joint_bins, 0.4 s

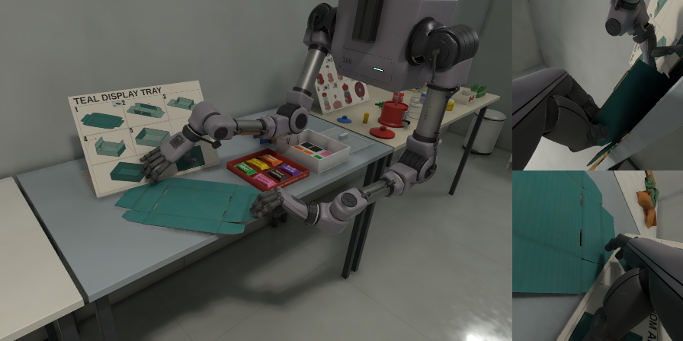R joints 22 -9 79 -23 -64 -15, 608 -258 784, 2 -39 -92, 98 19 -5, 96, tips 15 -38 106, 29 132 105, 5 133 105, -19 133 102, -45 125 82. L joints -8 0 95 113 -37 -124, 504 67 791, 82 -39 -41, -25 40 -88, 0, tips 15 -40 124, 21 -52 126, 5 -50 123, -11 -48 122, -28 -49 110. Torso joints 408. Base. Camera 997 718 1378, -52 -70 -49, -82 57 6

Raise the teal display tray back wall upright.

130 136 127 140 128 122 255 128 128 128 128 128 128 128 128 128 128 128 128 128 128 128 130 136 125 136 125 128 1 128 128 128 128 128 128 128 128 128 128 128 128 128 128 128 128 128 128 128
